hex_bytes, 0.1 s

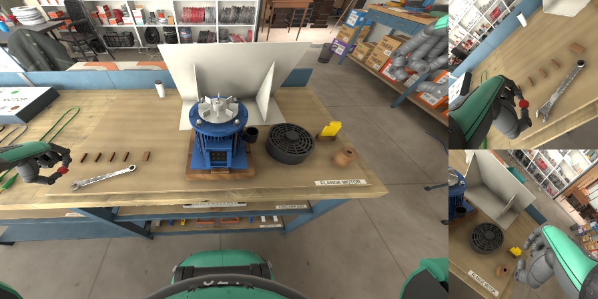R 319 134 247, 0 100 1, -20 -1 98, 12, tips 17 28 106, 17 66 108, 6 43 74, -10 40 66, -21 39 60. L -433 357 206, 0 100 0, 2 0 -100, 5, tips 18 -32 106, 18 -60 108, 6 -45 65, -10 -42 58, -21 -41 53. Base. Head -2 43. Camera 410, 0 78 63, 100 -1 0

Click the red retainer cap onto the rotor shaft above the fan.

800800800800800800DF78008008008008008008008008008008008008008008009007D178C7FE7FC839FFF7FF7F87F47FF8167F9800800800800800800800800800800800800800800
